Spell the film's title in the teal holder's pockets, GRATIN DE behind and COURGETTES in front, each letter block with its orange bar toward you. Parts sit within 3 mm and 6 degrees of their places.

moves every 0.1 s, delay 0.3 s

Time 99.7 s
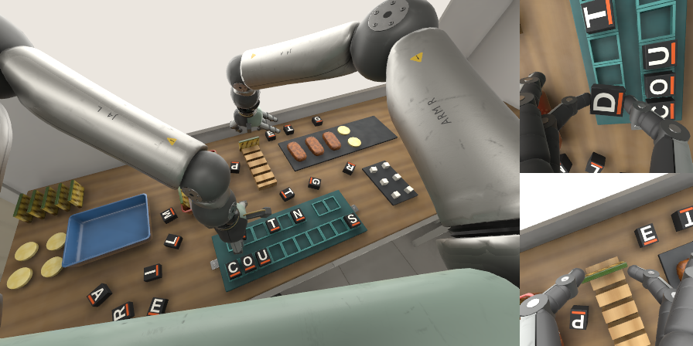C554 R493632396501591542600496506052t500464645i523599633m500534647r477603629e549532328 L486640303510598516512515402035t500528644i523422645m500476646r477411640e425527311

B509438525
B510434527
B510434527
B510434527
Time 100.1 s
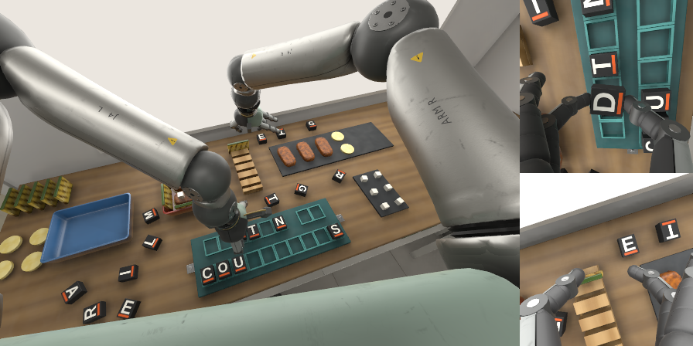C554 R493632396501591542600496506052t500464645i523599633m500534647r477603629e548532329 L486639303510598516512515402035t500528644i523422645m500476646r477411640e425527311

B510435527
B509439526
B508444523
Lt500490498m500517495 B507451520
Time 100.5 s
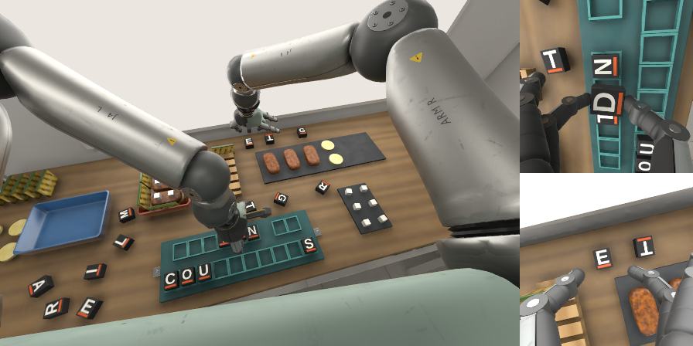C554 R492632396501591542600496506052t500464645i523599633m500534647r477603629e547532328 L485639303509598516512515402035t500528644i523422645m500476646r477411640e424527310

B506458517
B505467514
B503476510
B502486506
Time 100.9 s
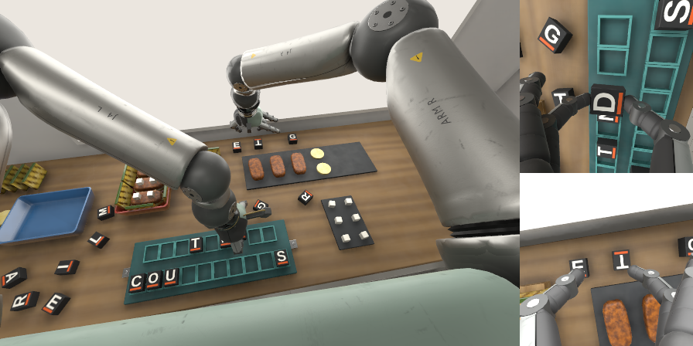C554 R492632396501591542600496506052t500464645i523599633m500534647r477603629e546531328 L485639303509598516512515402035t500528645i523422645m500476646r477411640e422526310

Lt500490498m500515496
L498499498m500514496
hold
Lt500491498m500513496
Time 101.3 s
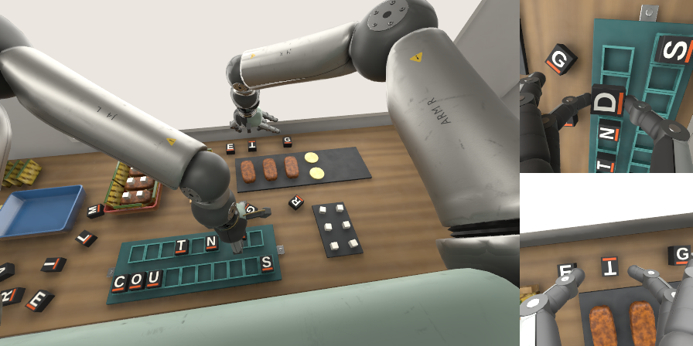C554 R492632396501591542600496506052t500464645i523599633m500534647r477603629e544531327 L485639303509598516512515402035t500529645i523422645m500476646r477411640e421526310

Lt500492498
Lm500512496
hold
hold
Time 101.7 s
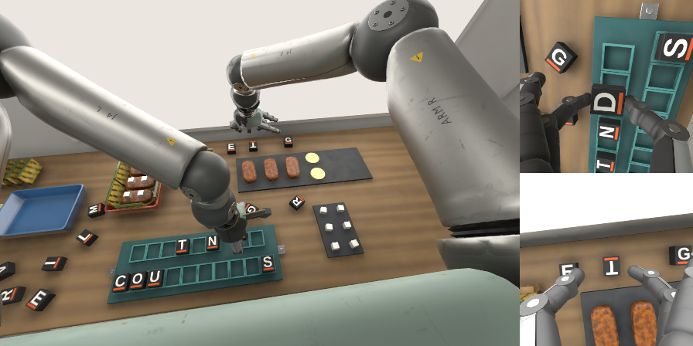C554 R492632396501591542600496506052t500464645i523599633m500534647r477603629e546531327 L485639303510598516512515402035t500529645i523422645m500476646r477411640e422526310

hold
hold
R501500499
R502504499
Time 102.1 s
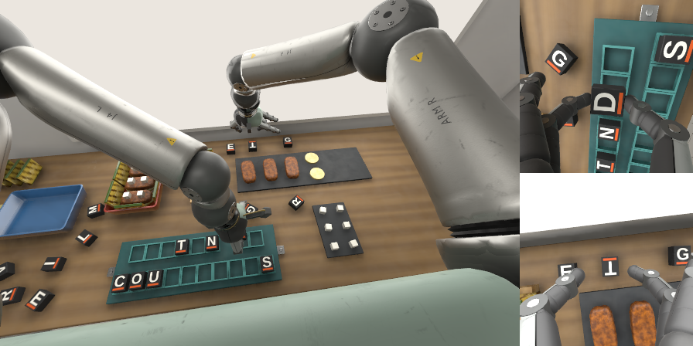C554 R492632396501591542600496506052t500464645i523599633m500534647r477603629e545531327 L485639303509598516512515402035t500529645i523422645m500476646r477411640e422526310

R503509499e502513503
R503519499e504524505
R503529499e504534506
R503529499e500529504
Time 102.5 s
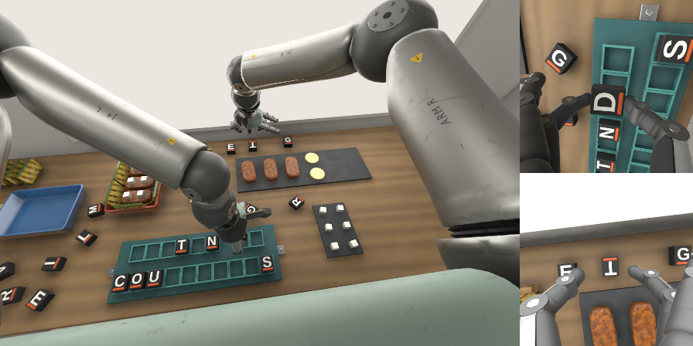C554 R493634396501591542600496506052t500464645i523599633m500534647r477603629e546534327 L485639303509598516512515402035t500529645i523422645m500476646r477411640e422526310

R502522499e498518501
R500511498e496512501
Re499505500
hold
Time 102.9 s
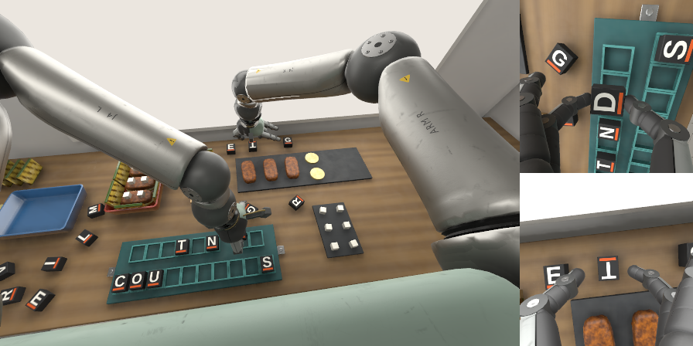C554 R494645396501591542600496506052t500464645i523599633m500534647r477603629e547544329 L485640303509598516512515402035t500529645i523422645m500476646r477411640e422527310

R501499499
hold
hold
R501505500t500504500m500497500 L502506498
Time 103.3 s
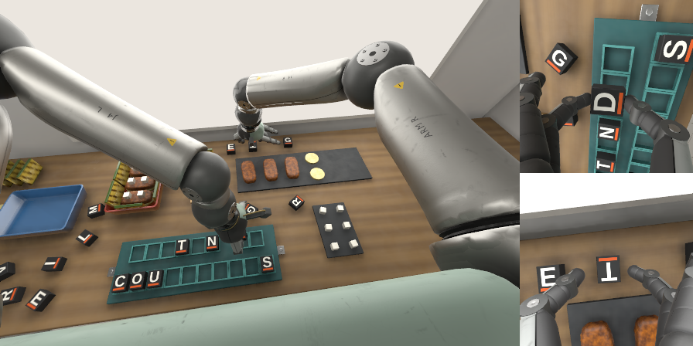C554 R494647396501591542600496507052t500464645i523599633m500534647r477603629e547545329 L485640303509598516512515402035t500529645i523422645m500476646r477411640e422527310

R502512500t500507500m500493500 L503513496500501500500
R502515500501501499500t500510500m500490500 L503517496
R502513500t500502500m500498500 L502515498
R501509499500500500500t500509498i500502498m500488497r500499501 L500512498
R501506499t500502500i500504496m500499500r500500499 L500508498
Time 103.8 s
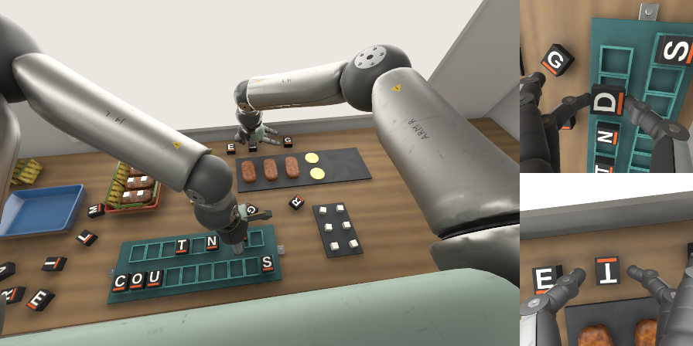C554 R494651397501591542600496506045t500468645i523599633m500530647r477603629e546548329 L486644302510598516511515402035t500529645i523422645m500476646r477411640e424531312

R500503499t500505500i500504496m500496501 L502504497
R500501499t500507498i500504497m500491498r500499500 L503502497500500499500
Rt500517495i500501499m500476491r500498501 L500504499497500495500
Rt500521492i500497503m500469486r500496503 L497506501494500490500
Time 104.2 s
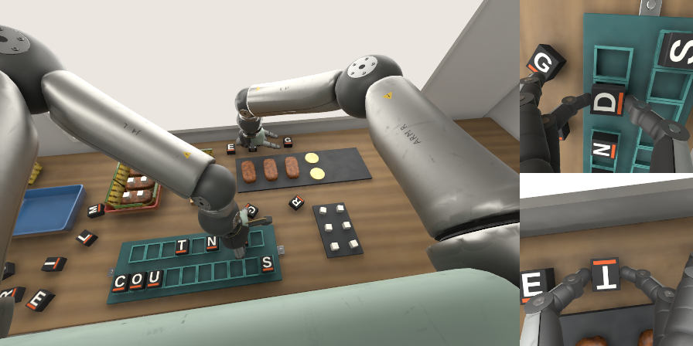C554 R495655397502590543600495506033t500473645i523598633m500524646r477601630e546550329 L486649302510598516511515402035t500529645i523422645m500476646r477411640e425535313

Rt500518493i500493505m500474489r500495504 L497505501496500492500t500491498m500515496
Rt500516494i500494505m500477491r500496503 Lm500515495
R501499498t500514495i500493505m500479492r500498502
Rt500513496i500493504m500480493r500498501 L501499499500500500500
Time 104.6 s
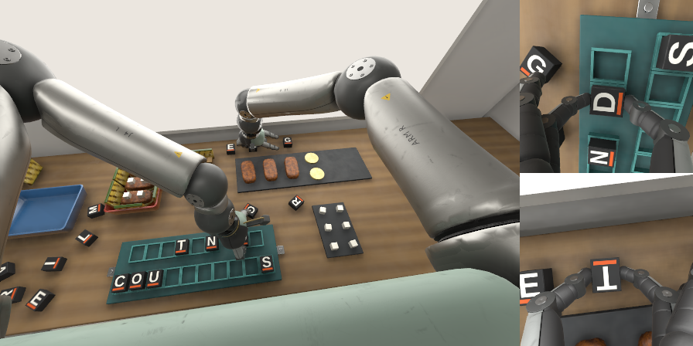C554 R494655397502590543600495506028t500476644i523598633m500521646r477594637e546551329 L486651302518598510512508401035t500528645i523422645m500476646r477411640e413539311

Ri500495504m500481493
Rt500512497i500494503m500482494r500498501
R500498499i500494504r500496502 Lt500493499m500512497
R500494499t500511497i500496502m500483495r500495503 L501500499t500498499m500504499
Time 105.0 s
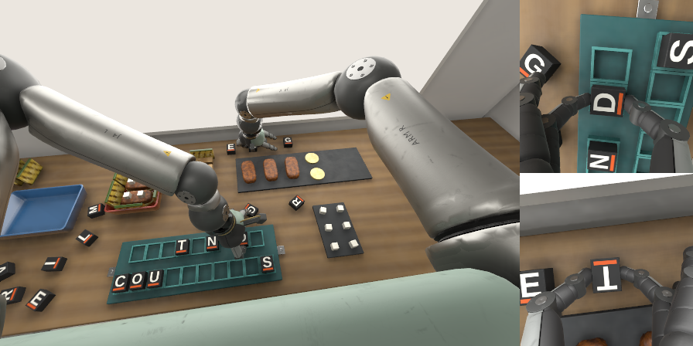C554 R494655397502590543600495506028t500476644i523589640m500522646r477589640e545551329 L486651302520598510512508401035t500529645i523422645m500476646r477411640e412539310

R501489498i500496502m500484495r500495503 L501501499t500501500m500499500
R500483496500502501500t500511497i500499501r500495502
R500477493499504502500t500510497i500498501m500485495r500497501 Lt500501500m500499500
R499473488498508504500t500509497m500486495r500498501 L501499499t500501500
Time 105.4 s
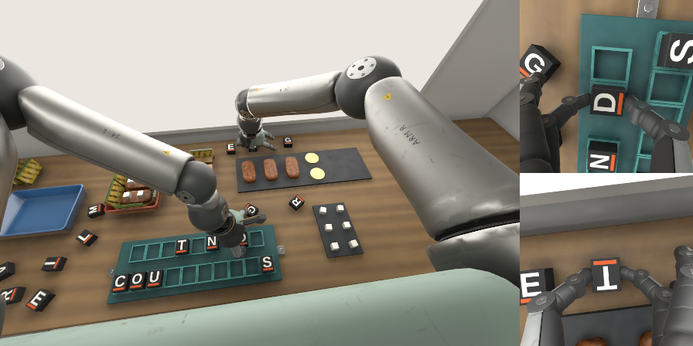C554 R494654397502590543600495506029t500476645i523583643m500522646r477585642e546549329 L486651302520598510512508401036t500529645i523422645m500475646r477411640e413539310

R498472483497511505500i500501499m500487496r500496502 L500497499t500503500m500498500
R497476478495515507500i500500499 L500491499t500508500i500492496m500492500r500496497
R496480473494519509500i500499500r500497501 L500482499t500509500i500486492m500490500r500493495
R495487469494521509500 L499467500500499500500t500506500i500481488r500490492
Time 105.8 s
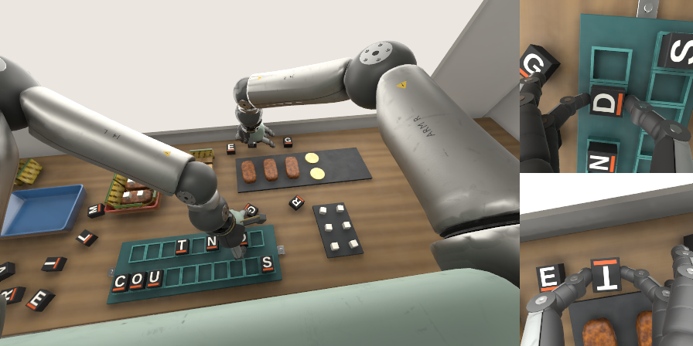C554 R494644393501591541600500497029t500476645i523581644m500522646r477581644e550543329 L486651302520598510512508401039t500530645i523422645m500474646r477411640e413539310

R495493467493523509500i500496502 L496455503499495500500i500485489r500493494
R495498466493523509500 L487461510497484499500i500489491r500496496e480468482
R495499466493524508500 L478475517495473499500i500493495r500493494e473482482
R495500467493524507500 L471488524493463498500r500492493e467496482
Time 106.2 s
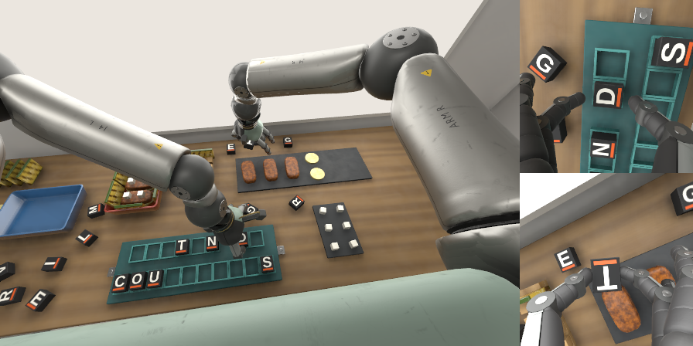C554 R492637381500594533594511469029t500476645i523581644m500522646r477578645e554541329 L485640302520598510514508401055t500538645i523407637m500465646r477404635e410529307

R494500467493524507500e500500500 L466496529493456497500i500498498
R494500466492524507500e499494499 L463500530493453497500r500497497
R494498466492525506500e498492499 L463500529493453497500r500497497
R495499465492525505500e499497500 L463500529494453496500
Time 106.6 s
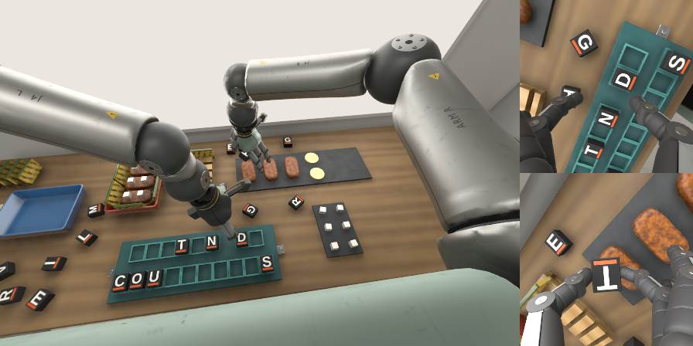C554 R489637367499597524575517436029t500476645i523578645m500522646r477578645e556543330 L475631311518598511556499417056t500538645i523398630m500464646r477400631e397524299

R495498466493525505500e499495500 L464500530494453496500
R496500466492525504500e497494499 L464501530494453496500
R496500467492525504500e497495499 L465499530495453497500i500500501
R495499466492525503500e496495499 L465499530495453496500
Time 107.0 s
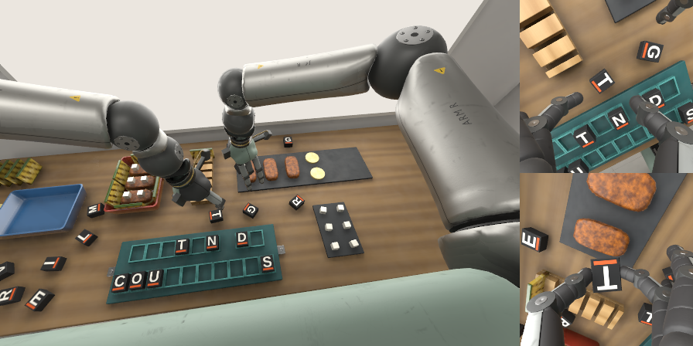C554 R487637352497599514545514412029t500476645i523577645m500522646r477578645e556541329 L459631324515598513596488474057t500538645i523398629m500464646r477400631e385528292

R495499466492525503500e498501500 L464499531496452496500i500500501
R496499467492525502500e500506501 L464500529496453496500
R496499466491525501500e497500500 L464499530496453495500
R496500467491525501500e497501500 L465499530497453495500i500499499
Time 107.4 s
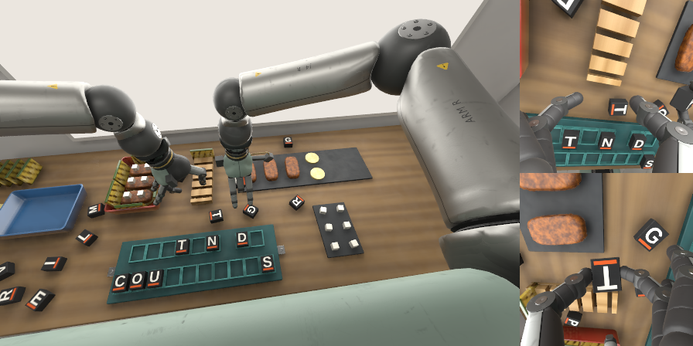C554 R484636338496600505509505401029t500476645i523577645m500522646r477578645e555538329 L443631338512598514588483544057t500538645i523397629m500464646r477400631e379531287

R496500466492525500500e499507501 L465499530497453495500
R496499466492525499500 L465499530497453495500
R496499467491525499500 L465499529498454495500i500498498
R496499467491525498500e495504500 L464499530498453494500
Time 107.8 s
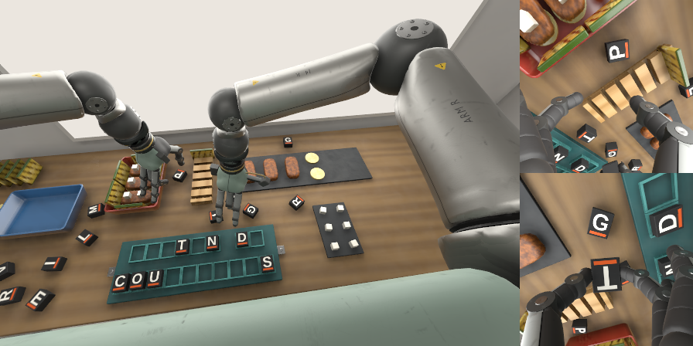C554 R482637323494600495471493405029t500476645i523577645m500522646r477578645e555540329 L427631352510598516536482592057t500538645i523399631m500464646r477400631e377535286

R496500466491525498500e494500499 L465499530498453494500
R495500467491524497500 L465499529499453494500
R495500466491525497500 L464499529499452494500
R496501467491524496500 L465499530500453494500
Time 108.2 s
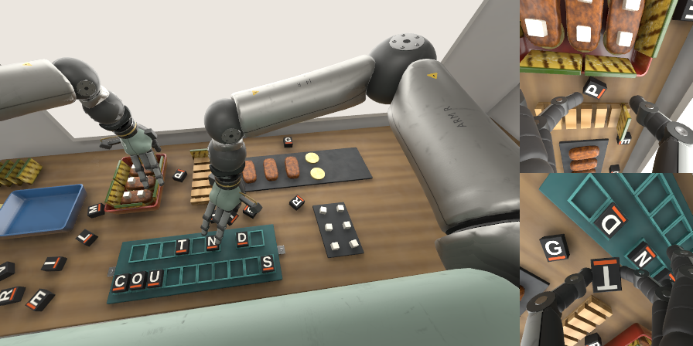C554 R479637309493599485438484423029t500476645i523577645m500522646r477578645e553542329 L411631365507598517466486593057t500538645i523399631m500464646r477400631e378539288

R496504467491524495500 L465500530500453494500
R496508468491523495500 L465500530500453493500
R496510471492520495500 L467503528501456493500
R498511476493516496500 L473517522501464495500
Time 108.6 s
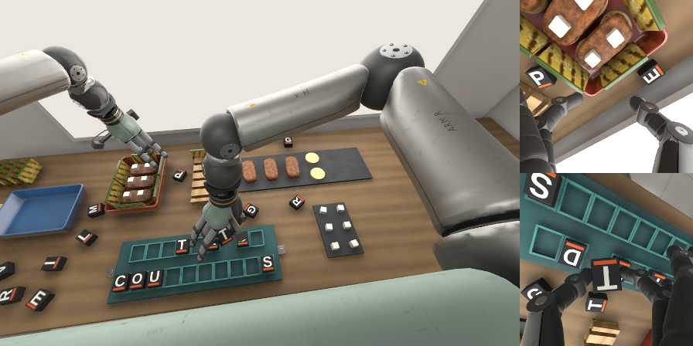C554 R476637295491596475414480453029t500476645i523577645m500522646r477578645e551549330 L395631379504598519412494548057t500538645i523399631m500464646r477400631e384544294

R499510481495513497500 L480531515500473497500e541525526
R500507488497509498500 L490533507500486499500e533523518
R500505492498505499500 L496526503e521520509
R500502495499502499500 L500516498501499500500e510514504
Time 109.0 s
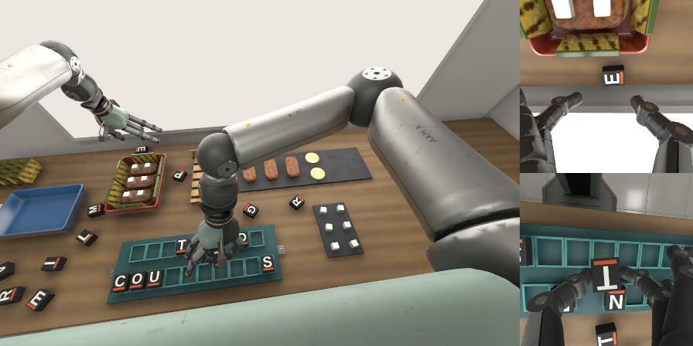C554 R475642283489594468403483481029t500476645i523577645m500522646r477578645e550558329 L382637390502598520401504490057t500538645i523399631m500464646r477400631e398553304

Le505507502
L501498498501500501500i500497497
hold
L502498497
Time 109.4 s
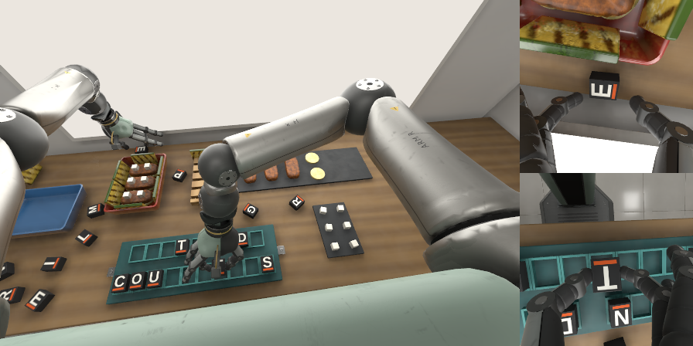C554 R474644280489593466402485488029t500476645i523577645m500522646r477578645e548560329 L380647392501598521402505482057t500538645i523399631m500464646r477400631e402557306

hold
hold
hold
hold
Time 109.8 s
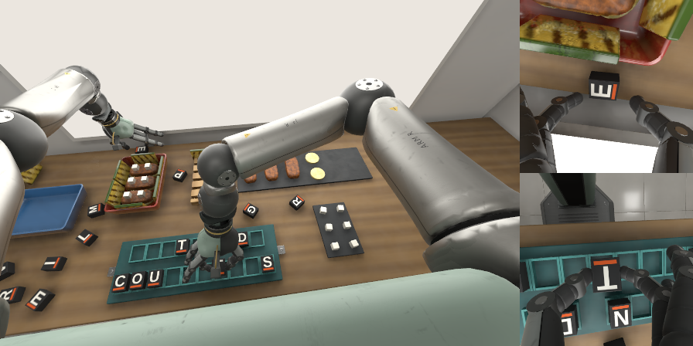C554 R474644280489593466402485488029t500476645i523577645m500522646r477578645e549560329 L380646392500598521402504482057t500538645i523399631m500464646r477400631e401557306

hold
R502500500 L503498495
hold
hold
L502498497
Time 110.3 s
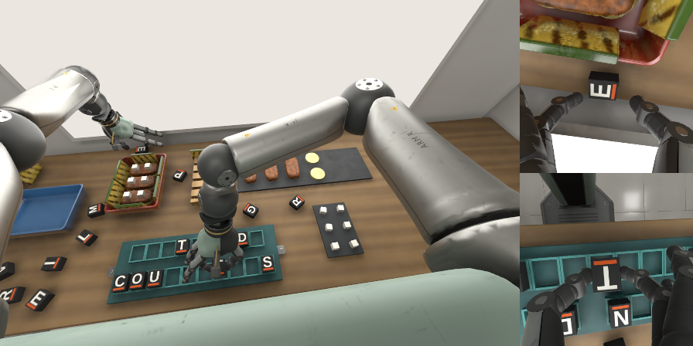C554 R474644280489593466402485488029t500476645i523577645m500522646r477578645e549560329 L380646392500598521402504482057t500538645i523399631m500464646r477400631e400557305

hold
L502499498t500499500i500498498m500501500r500498498
R501506499500501500500 L503503499t500495500m500505500
R502513498 L505506501t500492500m500508500
R502513498e499506499 L505509501t500489500m500511500
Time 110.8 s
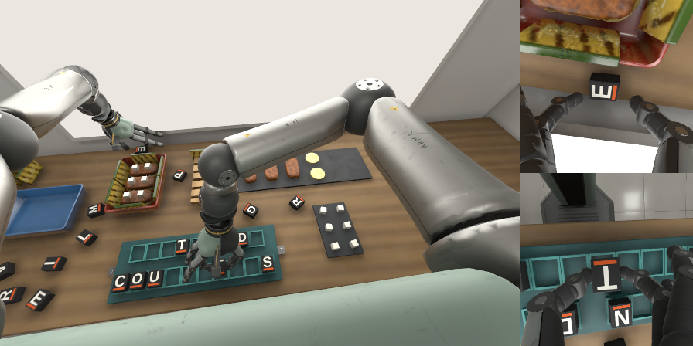C554 R474644280489593466402485488029t500476645i523577645m500522646r477578645e549560329 L380646391500598521402504482057t500538645i523399631m500464646r477400631e400557305

R502508500e501501500 L504510500t500494499i500498498m500509499r500498498
R502504499501500501500 L503510498t500499500m500500501r500497497e517515506
R503502497500500500500 L502506497t500498500i500497497m500500501e513512504
R501504498497500495500 L502502496t500494499i500498498m500508498r500497497e508507502
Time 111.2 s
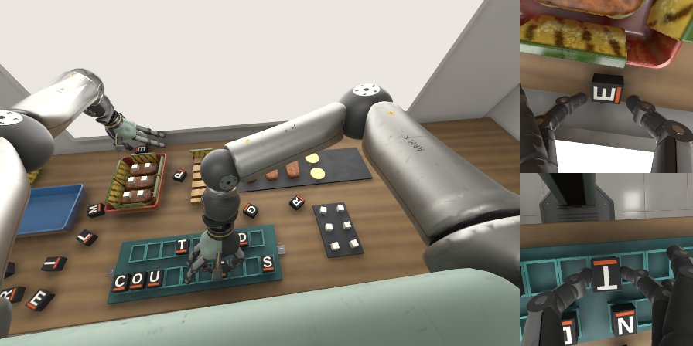C554 R474649280489593466402485489029t500476645i523577645m500522646r477578645e549562329 L381650393500598521402504482041t500531645i523400632m500472646r477400632e405561307

R498507501495500490500 L502500497t500486497i500501500m500521494r500501500e504503501
R498506501496500492500m500484495 Lt500480494i500503503m500529489r500503503e503502501
Lt500483495i500505504m500524491r500505504
Lt500485495i500505504m500522492r500505503
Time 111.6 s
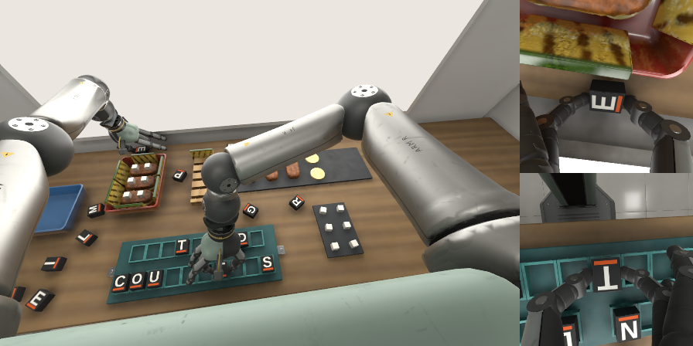C554 R474651280493593464401489490029t500476644i523577645m500523646r477578645e544563328 L381653393500598521402504482036t500528645i523401633m500474646r477401633e408563308

R501500499500500500500 Lt500487496i500505504m500519494r500505503
R501500499 Lt500489497i500504503m500517495r500505503
Lt500490497i500503502m500516495r500507504
Rt500508498m500487496 L501497496t500491498m500515496r500507504
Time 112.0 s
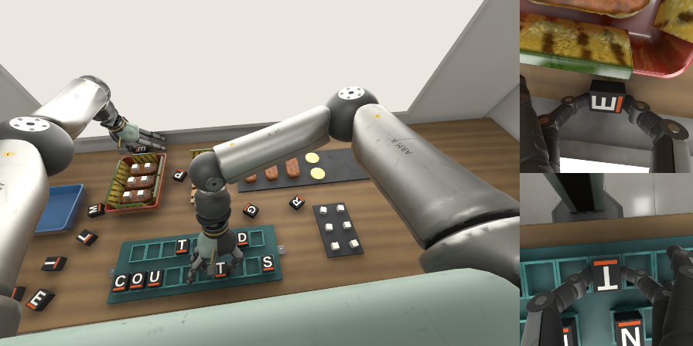C554 R474651280498592461401494490029t500476644i523577645m500522646r477578645e543563328 L381653393500598521402504482034t500527645i523407637m500475646r477408638e408563308

R501501499t500503500m500495499 L502485496m500514496r500507504
Rt500499500m500501500 L502469496i500501501r500506503
L505455494500504500500t500491498m500513497r500505502
Rt500499500 L510449490500510502500t500492498
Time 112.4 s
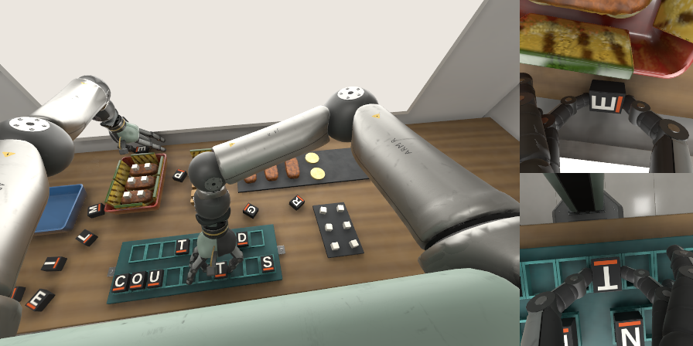C554 R474651280498592461401494490029t500476644i523577645m500523646r477578645e543563328 L381652393500598521402504482035t500527645i523411640m500475646r477415642e406561308

Rt500498500m500501500 L519461483500520504500m500512497r500503501
R502500499t500496500m500502500 L528477477499529507500i500499499
R501497499t500491500i500507496m500507500r500505497 L535491473498538509500m500511497
R501494499t500486501i500514492m500511500r500517491 L540496471498544509500t500493498
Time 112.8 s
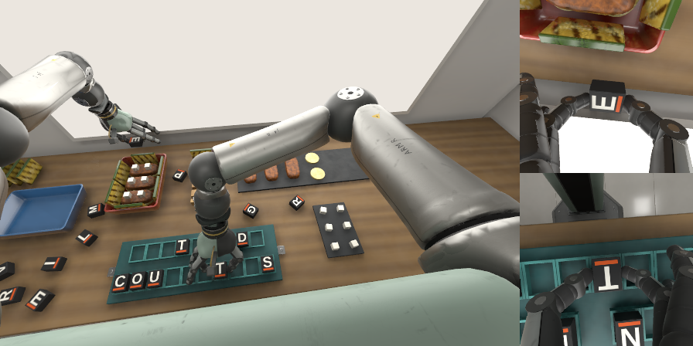C554 R474651280498592461401494490031t500475644i523577645m500525647r477578645e543563328 L384634391500598522400502492035t500527645i523413641m500475647r477421644e392548301

R502486501t500491501i500514492m500508500r500516491 L543499468498546510500
R503479503501500500500i500513492m500504500r500514491 L542498467498546510500
R508479512502500500500t500499500i500511492r500509492e509474503 L542498468498546509500
R513484525504501500500i500510493r500509492e513468505 L541499468498546509500
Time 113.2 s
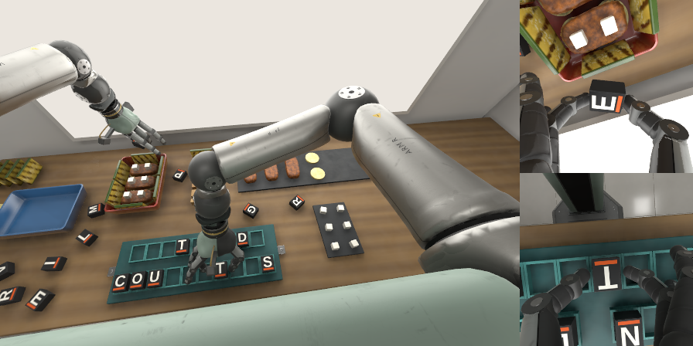C554 R474650280498592461401494490048t500466645i523586641m500532647r477589640e543561328 L399631379499598520414489549035t500527645i523415643m500475647r477422645e384541294

R519490539506501500500i500507494e521474504 L542499468497546509500
R524496549507501500500i500504496r500507494e527481504 L542499469497546510500
R526498555508501500500i500502498r500507494e527484502 L542499469497546509500
R527499557508501500500r500504496e527486501 L541499468497547509500
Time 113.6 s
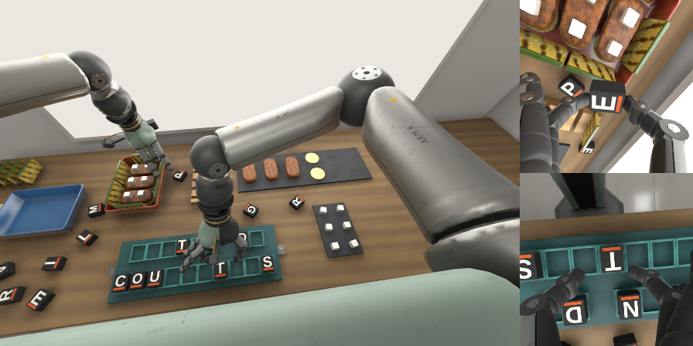C554 R478642289498594465401494490052t500464645i523600632m500534647r477597634e549550330 L416631365497598519468481593035t500528645i523416643m500475647r477422645e383536292

R527500555508501500500e526488500 L541499468497547509500
R527499556509501500500e524489499 L541499467497547509500
R527499557509501500500e520490498 L542498468496547509500
R526499555509501500500e518493498 L541499468496546508500
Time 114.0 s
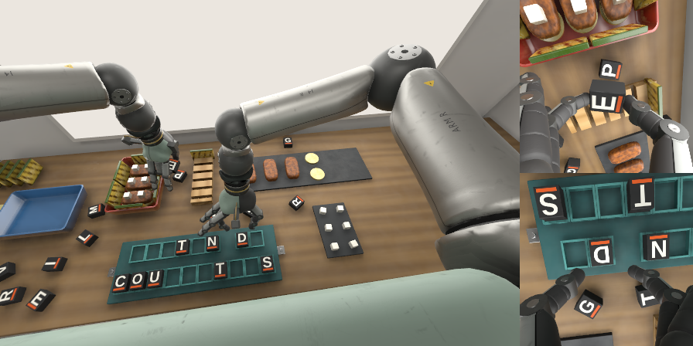C554 R489642312497597476400495491052t500464645i523602629m500534647r477602630e561544330 L433631352495598517538486591035t500528645i523416643m500475647r477422645e387531295

R526499556509502501500e515492497 L541499468496547508500
R527499556509502501500e513493497 L541499468496547508500
R526499555509501500500 L541499468496546508500
R526499556509501500500 L541498467496547508500
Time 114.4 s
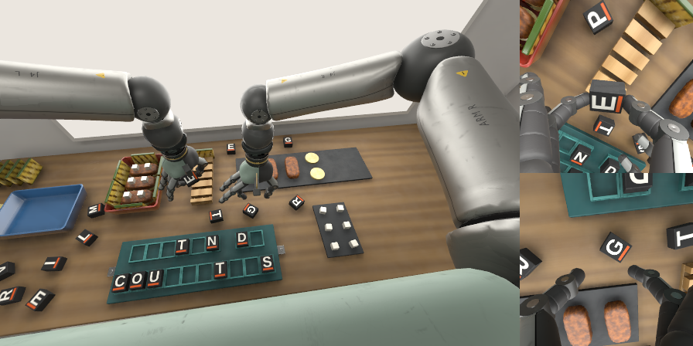C554 R500642337497599488400496492052t500464645i523602629m500534647r477602629e569540328 L451631338494599516590498545035t500528645i523416643m500475647r477422645e398526300

R526499555509501501500 L540499468495546508500
R526499555509501501500 L540500468495546507500
R526500556509502500500 L541500468495547507500
R525500556509502500500 L540501468495547507500e549493508
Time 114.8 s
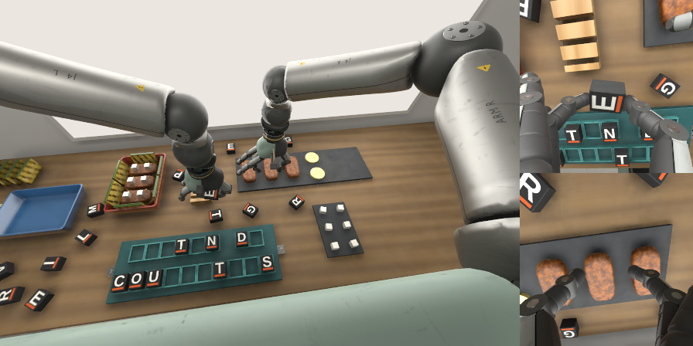C554 R512641362496600500400496494052t500464645i523602629m500534647r477602629e574539327 L468630324492598515596512476035t500528645i523416643m500475647r477422645e414522307

R524504552509501500500 L538509469495545507500
R522510548508501501500 L535521471495542506500
R517514537506501501500 L527527477496532504500e538524507
R510512525505500500500 L518526485497522502500e524525506
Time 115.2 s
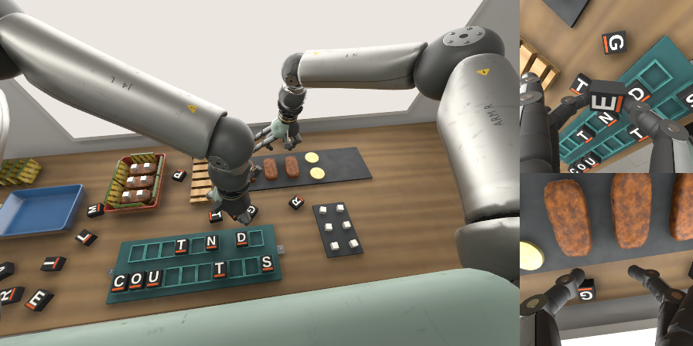C554 R523642387495599513400496496052t500464645i523602629m500534647r477602629e573542328 L486632311490599514555517418035t500528645i523416643m500475647r477422645e436520310

R503507511503500500500 L509517492499512501500e512517504
R500501502
hold
L499499498
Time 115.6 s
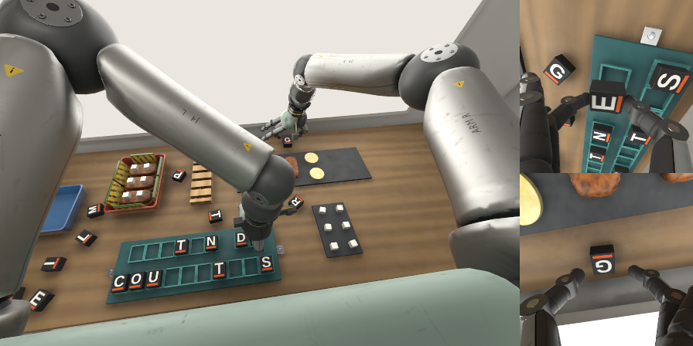C554 R530648402495598520400495496052t500464645i523602629m500534647r477602629e570547328 L496642302490599513515514402035t500528645i523416643m500475647r477422645e449528312

hold
hold
L499499500
R498499498 L497500501
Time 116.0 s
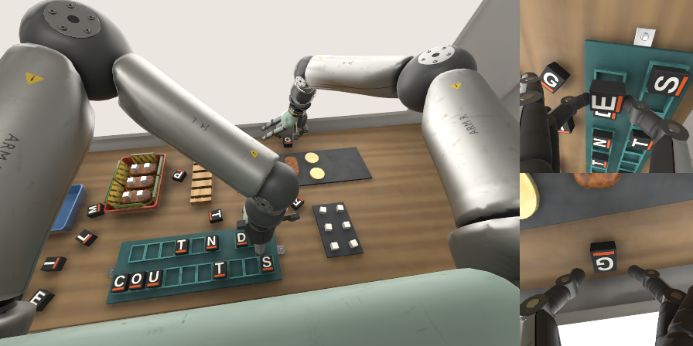C554 R530647402494598521400495496052t500464645i523602629m500534647r477602629e571547329 L497643302490599513513515402035t500528645i523416643m500475647r477422645e449529312

hold
R498499498
L499499499
hold
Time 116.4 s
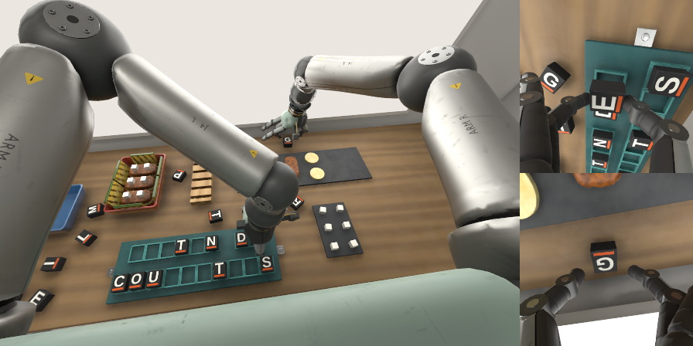C554 R530648402494598521400495496052t500464645i523602629m500534647r477602629e571547329 L496643302490599513513515402035t500528645i523416643m500475647r477422645e448529312

hold
R500505499t500503500m500497500 L499506499
R501510499500500499500t500507500m500493500 L499512498
R501512499t500510500m500490500 L500512498500500499500
